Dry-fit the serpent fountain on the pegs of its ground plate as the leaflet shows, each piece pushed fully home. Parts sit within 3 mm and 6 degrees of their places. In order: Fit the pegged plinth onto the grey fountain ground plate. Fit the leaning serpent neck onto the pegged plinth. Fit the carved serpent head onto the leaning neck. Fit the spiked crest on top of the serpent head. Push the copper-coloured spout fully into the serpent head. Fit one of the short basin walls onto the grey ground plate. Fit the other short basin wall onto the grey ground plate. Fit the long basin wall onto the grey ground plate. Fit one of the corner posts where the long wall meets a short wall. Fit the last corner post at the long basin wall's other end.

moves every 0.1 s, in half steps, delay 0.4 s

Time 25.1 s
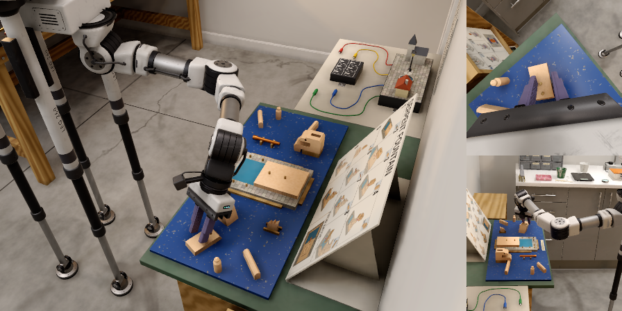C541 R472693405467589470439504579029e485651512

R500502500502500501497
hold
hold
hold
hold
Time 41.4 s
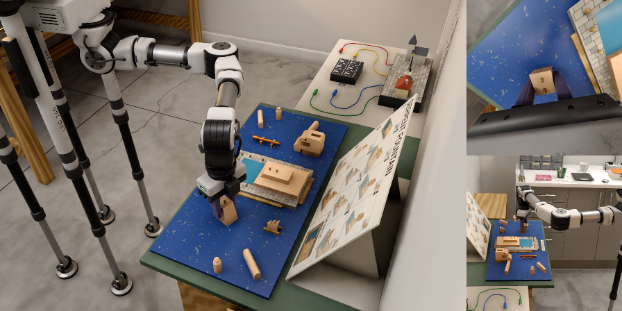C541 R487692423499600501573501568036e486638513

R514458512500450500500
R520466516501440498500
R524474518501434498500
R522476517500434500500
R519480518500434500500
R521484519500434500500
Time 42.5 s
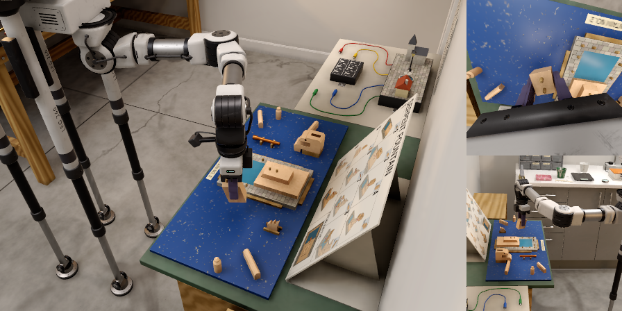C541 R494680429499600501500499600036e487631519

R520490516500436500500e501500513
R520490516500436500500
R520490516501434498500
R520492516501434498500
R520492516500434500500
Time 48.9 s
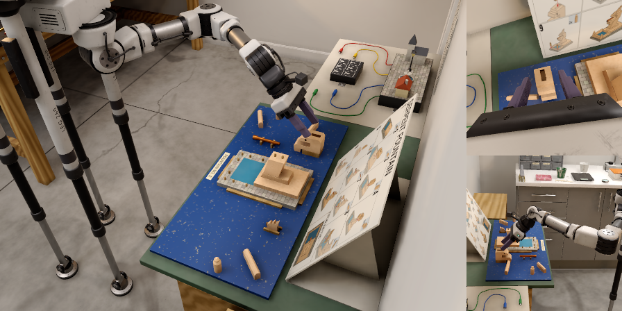C541 R548677482559575471455500410056e475637581

hold
R507508497
R514518497500498500500
R514520497
R509512497
R504504498
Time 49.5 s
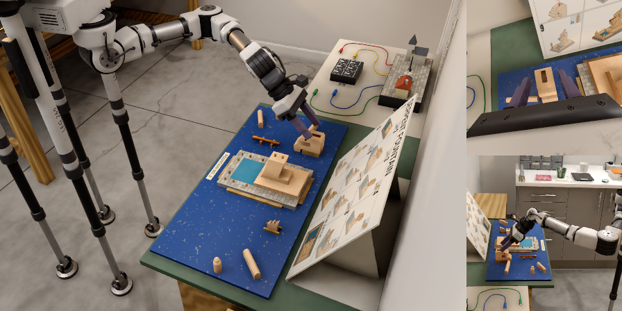C541 R549678482560574471456501410056e475638581

hold
hold
R500502500500500500484
hold
R500500500
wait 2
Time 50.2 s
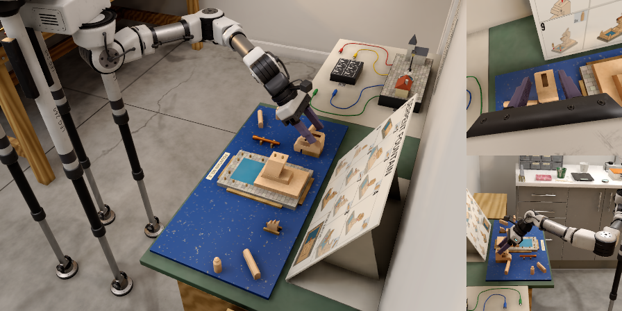C541 R551681481560574471456501410056e476640579

hold
hold
hold
R500500500500500500497
R500500500500500500496
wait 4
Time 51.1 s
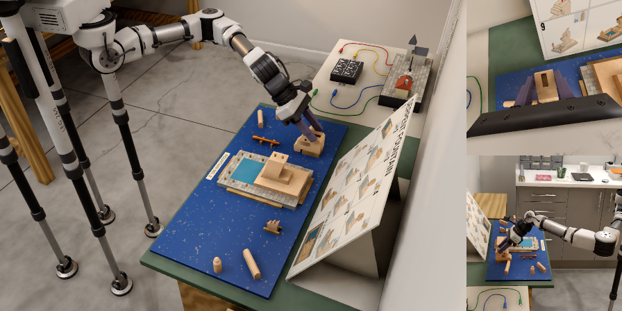C541 R551681481560574471456501410040e476640579

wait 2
R498476499
R495450494
R480428477
R462420457
R448422441
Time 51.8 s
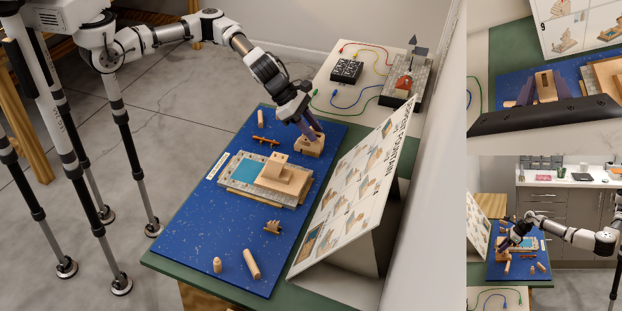C541 R551681481560574471456501410036e476640579

R441430434
R435440429
R432450425
R430466421
R432484425
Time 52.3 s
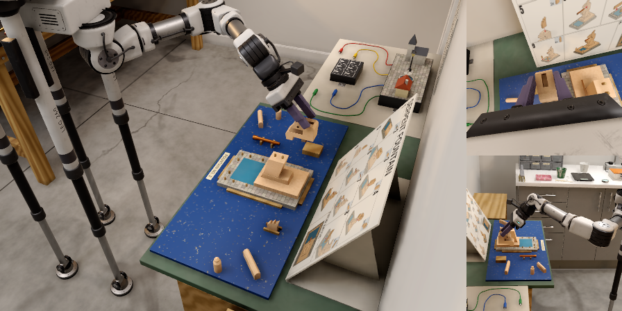C541 R541660469560574471456500410036e479628572

R451510447
R475530473
R491532492
R498522499500502500500
hold
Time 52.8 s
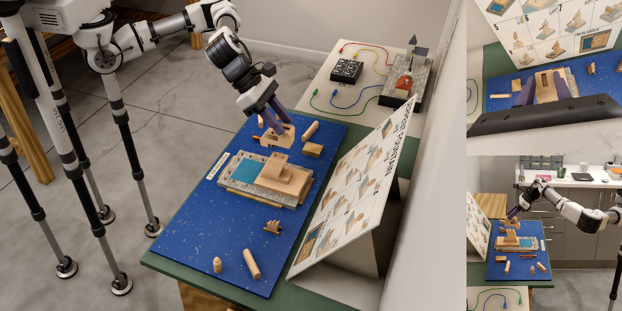C541 R525652452560574471456501410036e483621560

R502502501
hold
hold
hold
R501502498
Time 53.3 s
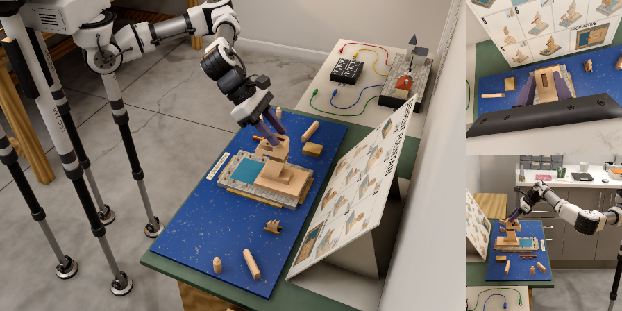C541 R523658450560574471456501410036e484623557

R503504499
R503504499500498500500
R502506501
R500506500
R500508500
R500508500
R500510500
R500510500
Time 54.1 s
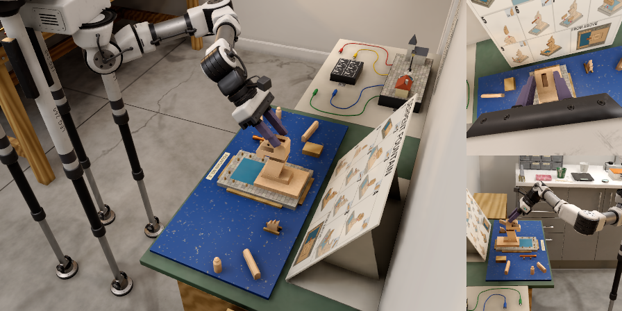C541 R524659450561574471457501410036e484624557

R500508500
hold
R500504500
hold
hold
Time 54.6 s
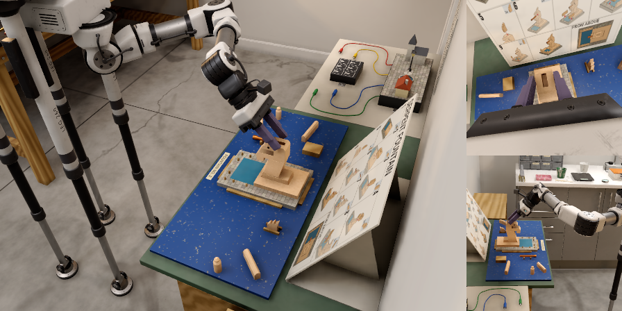C541 R524661450561574471457501410036e484625557

R500502500500500500515
hold
hold
hold
hold
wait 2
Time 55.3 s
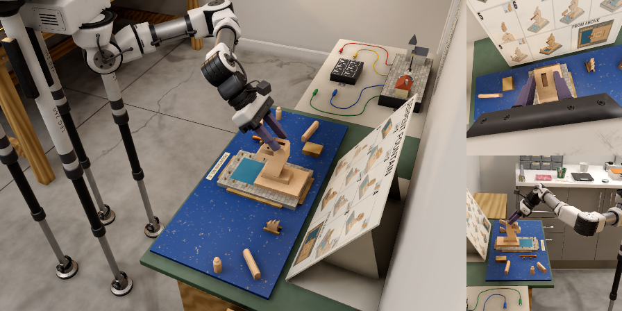C541 R523662450561574471457501410036e484625557

hold
R491478499500500500476
R481460492
R468460461
R460476427
R464508408
R469538407
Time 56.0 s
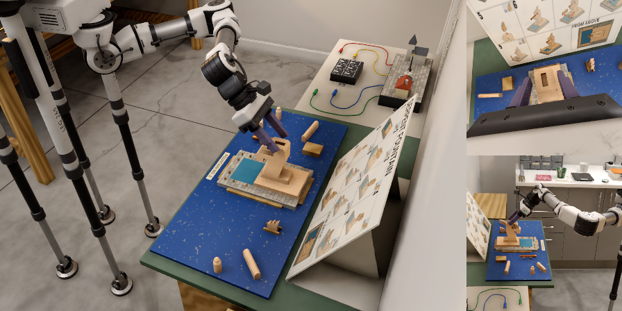C541 R523660450561574471457501410051e484624557

R479562413498502499500
R485574419
R492584429
R496584439
R503570456
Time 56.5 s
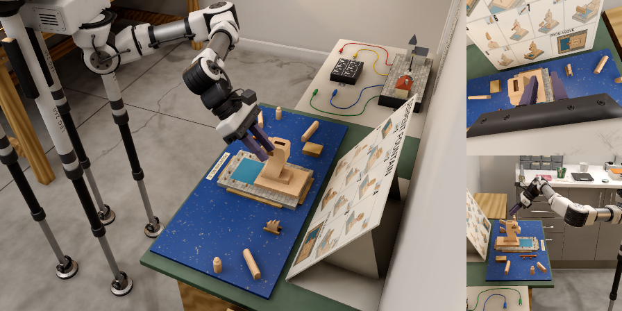C541 R513660430561574472457501410027e487623535

R506552473
R506532487
R506518495
hold
hold
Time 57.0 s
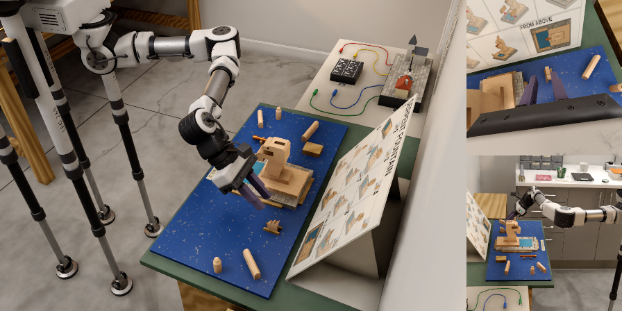C541 R512679415561574471456501410027e488631522

hold
hold
hold
R508516496500498500500
R517530492
R521536490
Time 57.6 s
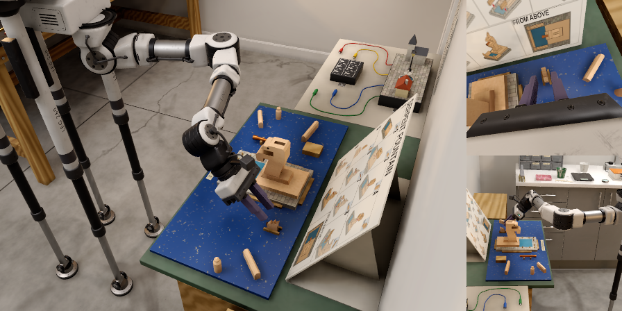C541 R513683413561574471456501410027e488634520

R517530492500498500497
R509522494
R505512496
R503506499
R502502501500500500497
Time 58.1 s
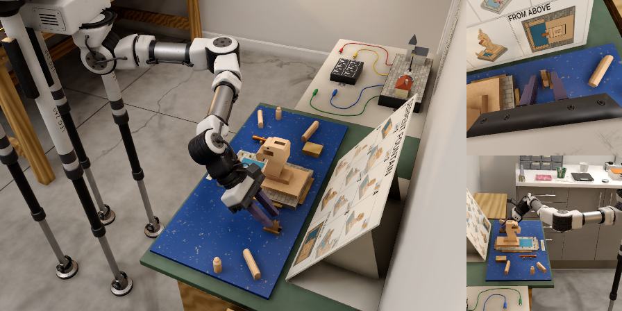C541 R517690411561574472457501410027e487638518

hold
R500500500500500500497
hold
R500500500500500500497
hold
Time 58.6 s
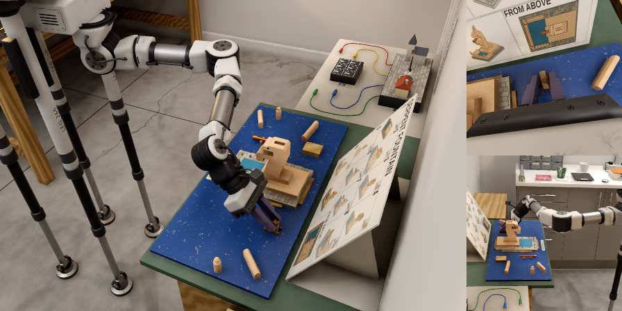C541 R518692411561574472457501410021e487639518

R500500500500500500497
hold
R500500500500500500497
hold
R500500500500500500497
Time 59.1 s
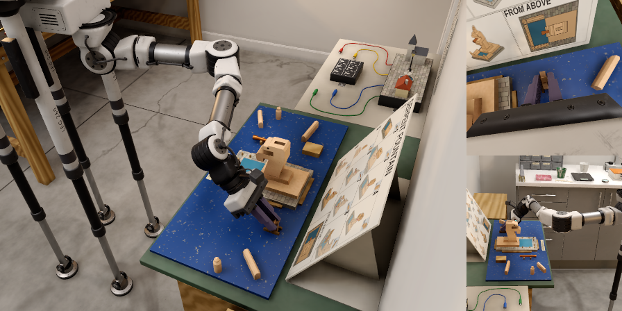C541 R518692411561574472457501410012e487639518

hold
hold
hold
R500478500
R501456503
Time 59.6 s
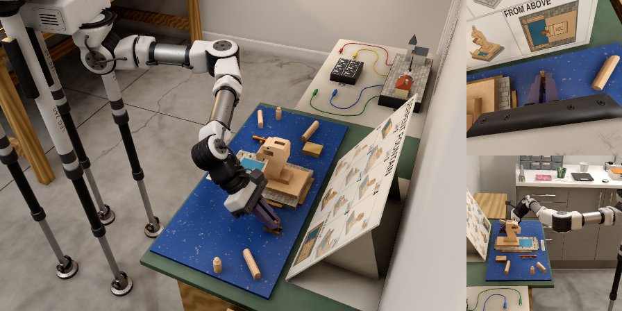C541 R518692411561574472457501410006e487639518

R502430516
R504416529
R509410544
R509416554
R511422566e498452564
R511428573500502500500
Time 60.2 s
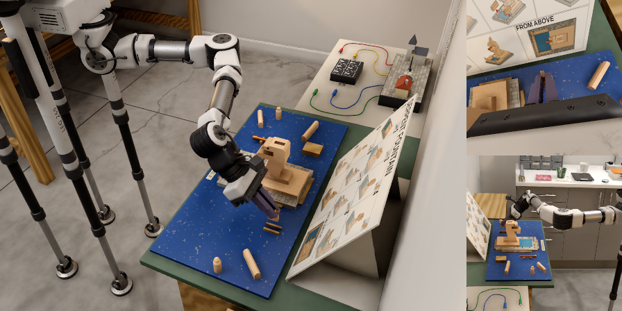C541 R518678414561574472457501410006e488632521

R514434579
R514442582
R515456585
R513474584503500499500
R509498562
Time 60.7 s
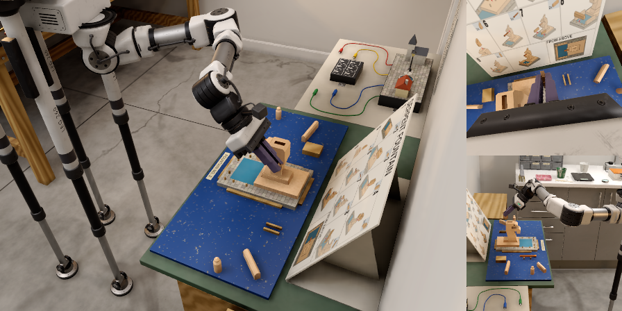C541 R521658432561574470456500410006e487621539

R505516535
R504522512
R502516504
R500508500
hold
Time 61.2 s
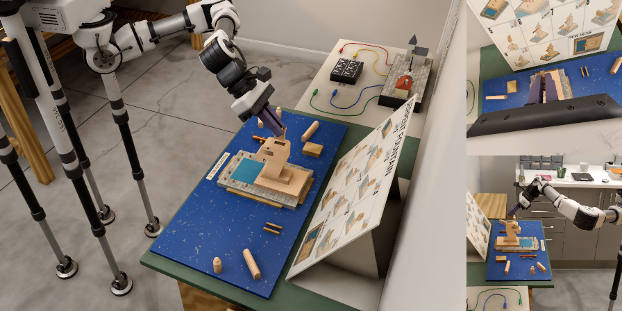C541 R524652449561574471456501410006e484619555

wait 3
R500502500
R499504502
R499506502
R502506501
R500508500
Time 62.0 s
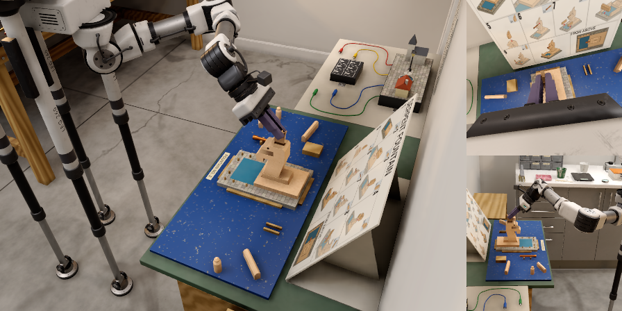C541 R524655450561574471456501410006e484621556

R500508500
R500508500
R500508500
R500508500
R500508500
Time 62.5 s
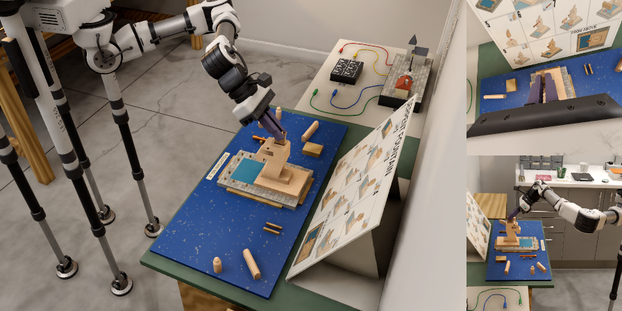C541 R524657450561574471456501410006e484622557

hold
R500504500499498502500
hold
hold
R500502500500502500515
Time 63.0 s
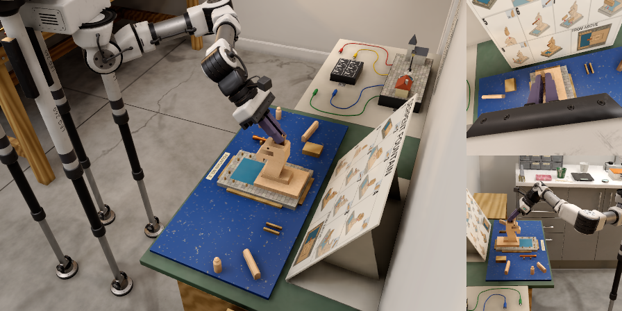C541 R524659450561574471456501410006e484623557

hold
hold
hold
hold
hold
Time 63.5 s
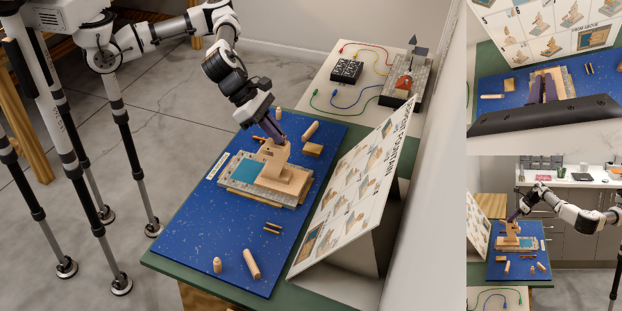C541 R524659450561573471457500410006e484623557

hold
hold
R493480503
R483460510500500500509
R468452529
R459460550502498501500
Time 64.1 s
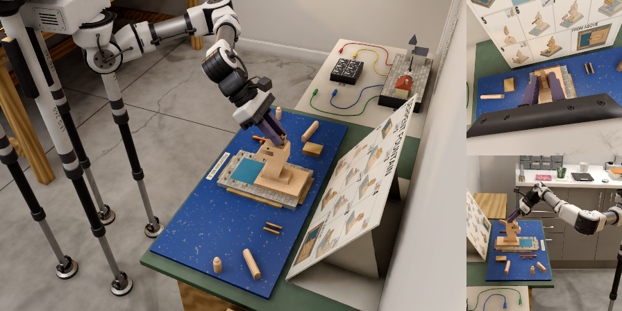C541 R524659450561574471456500410021e484623557

R457490570
R460522584502500501500
R462544588501502503500
R466554586502500504500
R469562581502500504500
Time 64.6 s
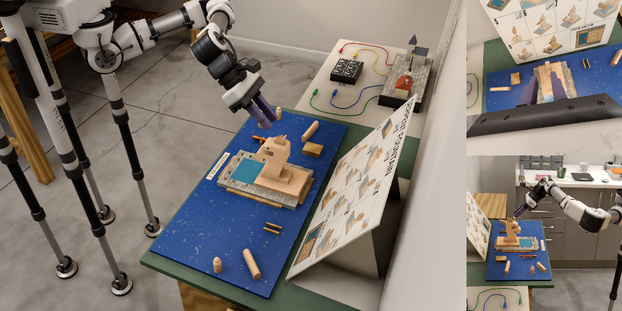C541 R516650460561574471457501410030e480619566

R473566579
R477570576501500503500
R481574571502500504500
R486578563
R494576552
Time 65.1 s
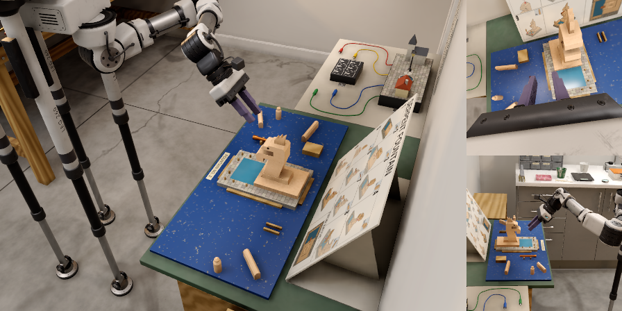C541 R508663480560575471456500410030e472626584

R501562534501500503500
R506544516
R507528504
R506516499
hold
